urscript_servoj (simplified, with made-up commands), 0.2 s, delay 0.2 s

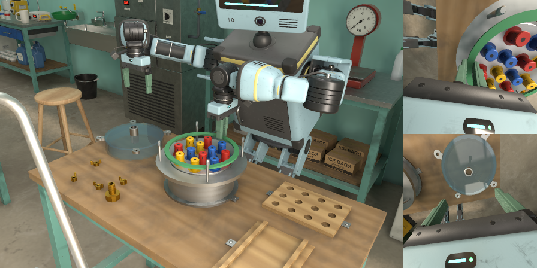R joints 133 63 -82 109 -75 109 -131, 444 -338 1095, 0 0 -100, 0 -100 0, 110. L joints 127 22 -90 110 -79 89 -1, 414 38 1000, 0 -1 -100, 100 0 0, 14. Torso joints 411. Base. Camera 1315 649 1522, -71 -55 -43, -62 79 1
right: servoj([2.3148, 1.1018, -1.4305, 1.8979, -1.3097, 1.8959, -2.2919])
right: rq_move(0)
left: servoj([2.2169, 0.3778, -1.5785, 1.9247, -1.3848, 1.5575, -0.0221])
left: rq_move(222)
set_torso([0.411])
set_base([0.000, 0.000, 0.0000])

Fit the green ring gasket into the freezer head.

left: servoj([2.1754, 0.3806, -1.6100, 1.9430, -1.4413, 1.5243, -0.0108])
left: rq_move(254)
set_base([0.000, 0.000, -0.0001])
